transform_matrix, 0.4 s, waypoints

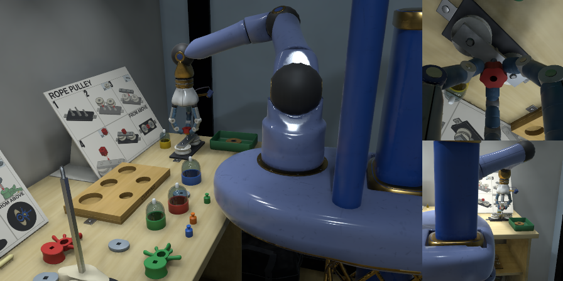R 454 -299 78, 0 0 -100, -21 98 0, 26, tips 0 -19 146, 18 11 146, -19 11 146. Base. Camera -30 780 494, 32 -87 -36, -94 -33 -3
matrix: -0.977 -0.213 0.004 0.454 -0.213 0.977 -0.002 -0.299 -0.003 -0.003 -1.000 0.078; gripper: 0.026; thumb: 0.000 -0.019 0.146; index: 0.018 0.011 0.146; middle: -0.019 0.011 0.146
base: 0.000 0.000 0.000

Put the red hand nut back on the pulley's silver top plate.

matrix: -0.977 -0.212 0.004 0.454 -0.212 0.977 -0.002 -0.301 -0.004 -0.003 -1.000 0.068; gripper: 0.011; thumb: 0.000 -0.010 0.141; index: 0.006 0.005 0.140; middle: -0.006 0.003 0.139
